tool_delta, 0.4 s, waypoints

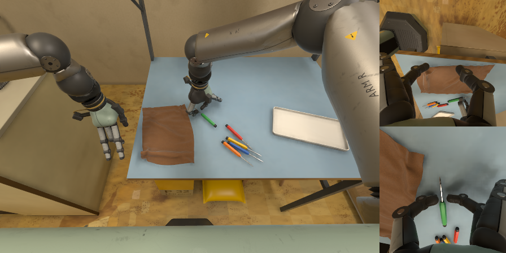R 42 567 476, 4 100 3, 76 -5 65, 14, tips 0 -17 129, 23 101 131, 0 15 131, -23 103 129. L -234 506 330, 18 98 0, -3 0 100, 54, tips 0 36 145, 23 -101 131, 0 -36 147, -23 -102 129. Base. Camera 577, 0 82 57, 100 0 0

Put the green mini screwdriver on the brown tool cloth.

R499499508500500500499t500500500i500502498m500500500r500500500 L500500500500500500501t500500500i500497497m500500500r500500500 B500500500
